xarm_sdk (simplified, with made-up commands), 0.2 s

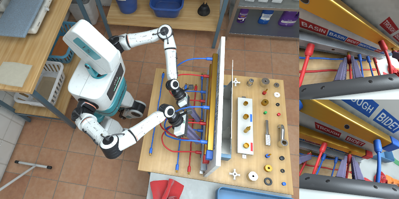R 653 -166 982, 68 -16 -72, 14 -93 35, 16. L 629 -8 872, 71 -39 -59, 12 -76 64, 16. Base. Camera 607 -512 2159, -20 38 -90, 95 31 -8
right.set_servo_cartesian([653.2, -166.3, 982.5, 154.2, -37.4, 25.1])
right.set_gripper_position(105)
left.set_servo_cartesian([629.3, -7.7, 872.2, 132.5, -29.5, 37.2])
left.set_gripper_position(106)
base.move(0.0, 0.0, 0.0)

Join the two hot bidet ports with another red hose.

right.set_servo_cartesian([661.0, -165.9, 982.4, 154.2, -37.6, 25.1])
right.set_gripper_position(0)
left.set_servo_cartesian([636.3, -5.8, 872.7, 132.5, -29.5, 37.2])
left.set_gripper_position(1)
base.move(-0.1, 0.0, 0.0)
